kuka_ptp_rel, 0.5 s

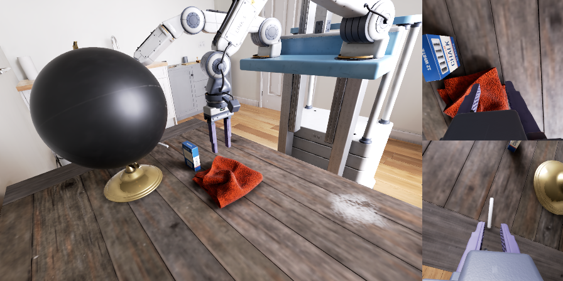R joints 25 72 54 30 65 -148, 824 -320 83, 8 46 -89, 95 25 21, 25. L joints -21 57 87 0 37 -74, 744 9 72, 0 0 -100, -100 9 0, 41. Torso joints 736. Camera 1092 426 381, -53 -71 -46, -77 63 -9

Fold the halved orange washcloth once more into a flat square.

L: PTP_REL {A1 0.11, A2 2.23, A3 -0.27, A4 0.01, A5 -1.96, A6 5.89}
L: GRIP(44.3)
